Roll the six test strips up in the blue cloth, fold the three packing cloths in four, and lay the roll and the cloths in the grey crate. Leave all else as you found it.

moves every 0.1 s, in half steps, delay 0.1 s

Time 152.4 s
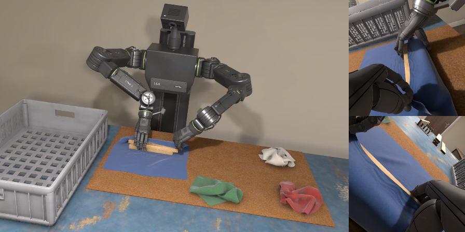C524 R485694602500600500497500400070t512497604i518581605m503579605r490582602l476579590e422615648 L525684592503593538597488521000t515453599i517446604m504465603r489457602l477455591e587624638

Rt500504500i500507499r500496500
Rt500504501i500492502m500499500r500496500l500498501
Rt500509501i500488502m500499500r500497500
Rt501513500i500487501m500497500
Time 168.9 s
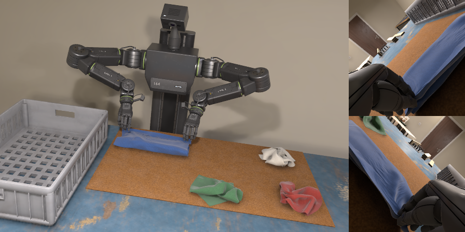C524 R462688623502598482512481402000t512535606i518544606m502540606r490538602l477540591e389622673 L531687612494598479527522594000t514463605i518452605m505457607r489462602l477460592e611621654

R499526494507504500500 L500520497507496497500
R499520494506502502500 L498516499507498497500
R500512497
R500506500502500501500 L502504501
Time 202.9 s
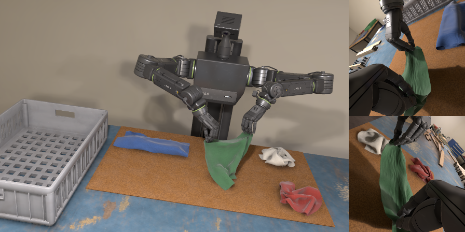C524 R553665579499600500594501465000t513531605i518542605m503541606r489538603l477540591e477614635 L594658593500600500575500566000t516461603i519450605m505460606r490462602l477460592e679613643

R498418516501524498500 L508432479500506500500
R498418516500524500500 L508430479500506500500
R497418515500524500500e501446523 L509432480498506499500e488476496
R497418515500524500500e503446524 L508432481
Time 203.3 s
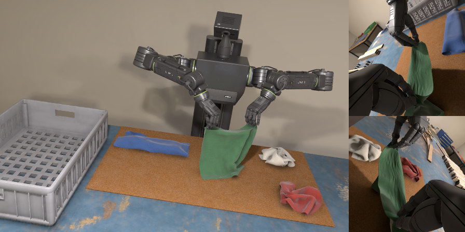C524 R553651581500600500588500452000t513531605i518542605m503541606r489538603l477540591e476606639 L596646589500600500578500563000t516461603i519450605m505460606r490462602l477460592e678610643

R497418515500524500500e504448525 L508432481498504499500
R498422516500522500500e504454522 L507434480500504500500
R498426513500520500500e505458521 L507438480500506500500
R498434513500518500500e506464519 L504446483
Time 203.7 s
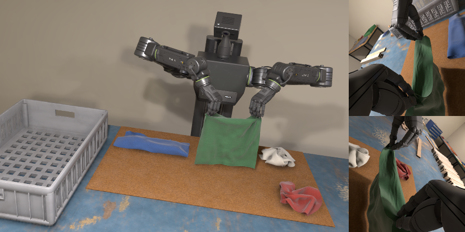C524 R553637583499600500580500440000t513531605i518542605m503541606r489538603l477540591e476596644 L597635586500600500579500561000t516461603i519450605m505460606r490462602l477460592e676606642

R497442510500516500500e507470517 L505452486500504500500
R497452510500514500500e507474515 L505458489
R499458509500512500500 L504466491500502500500
R499468509500510500500 L503474495500502500500
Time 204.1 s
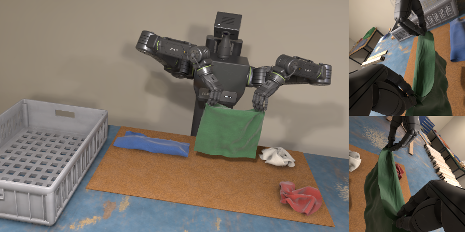C524 R552628585500600500574500433000t513531605i518542605m503541607r489538603l477540591e477590647 L598627583500600500581500559000t516461603i519450605m505460606r490462602l477460592e673603641

R498476506 L502480497
L501488498
R498494503500502500500
hold
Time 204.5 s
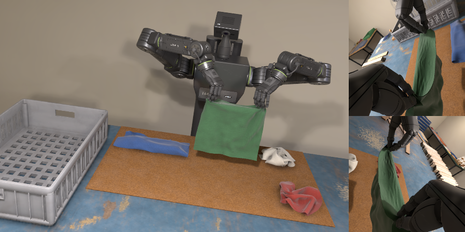C524 R552624585500600500572500430000t513531605i518542605m503541607r489539603l477540591e478588648 L599624582500600500581500558000t516461603i519450605m505460606r490462602l477460592e672602641

hold
hold
R499498502
hold
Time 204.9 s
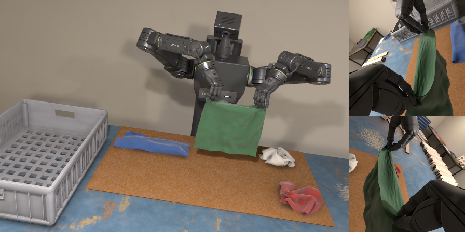C524 R552624586500600500571500430000t513531605i518542605m503541607r489539603l477540591e477588648 L599624582500600500581500558000t516461603i519450605m505460606r490462602l477460592e672602640

hold
hold
hold
hold
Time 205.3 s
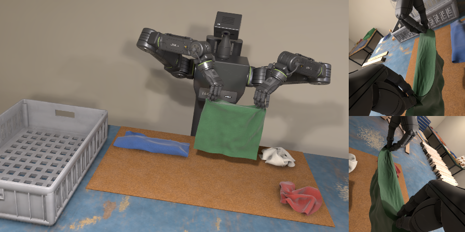C524 R552624585500600500571500430000t513531605i518542605m503541607r489539603l477540591e478588648 L599624582500600500581500558000t516461603i519450605m505460606r490462602l477460592e672602640

hold
hold
hold
hold
